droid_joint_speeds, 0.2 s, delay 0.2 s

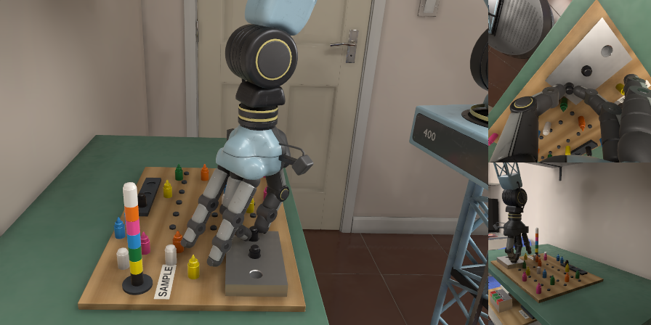R joints 8 27 10 132 -11 21 -18, 528 14 60, 0 1 -100, 87 50 0, 13, tips 0 -20 176, 30 104 172, 0 17 178, -30 109 170. Torso joints 506. Camera 679 599 425, -20 -90 -39, -98 21 3

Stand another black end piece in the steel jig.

[0.00, 0.00, 0.00, 0.00, 0.00, 0.00, 0.00, 0.88, 0.000, -0.011, 0.001, 0.000, 0.003, 0.000, 0.000, 0.013, 0.002, 0.000, 0.000, 0.000, 0.000]
